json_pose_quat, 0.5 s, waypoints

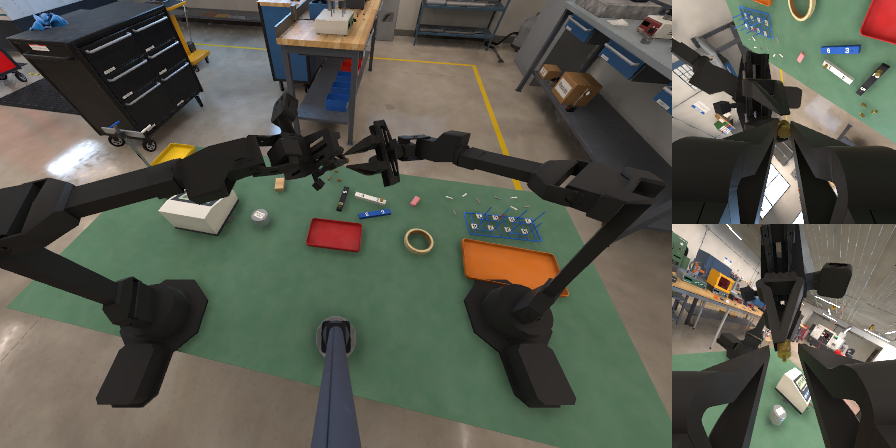R 320 -30 1176, -35 93 9, 79 25 56, 26. L 306 -11 1187, 55 -68 -48, 26 69 -68, 11. Head 0 55. Camera -88 0 1508, 57 0 -82, 0 -100 0
{"right": {"position": [0.320, -0.030, 1.176], "rotation": [0.458, -0.204, -0.645, -0.577], "gripper": 0.026}, "left": {"position": [0.306, -0.011, 1.187], "rotation": [0.321, 0.002, 0.862, -0.393], "gripper": 0.011}, "head": [0.000, 0.960]}

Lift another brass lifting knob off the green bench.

{"right": {"position": [0.334, -0.057, 1.159], "rotation": [0.427, -0.185, -0.668, -0.581], "gripper": 0.030}, "left": {"position": [0.291, 0.011, 1.184], "rotation": [0.291, -0.040, 0.871, -0.393], "gripper": 0.006}}
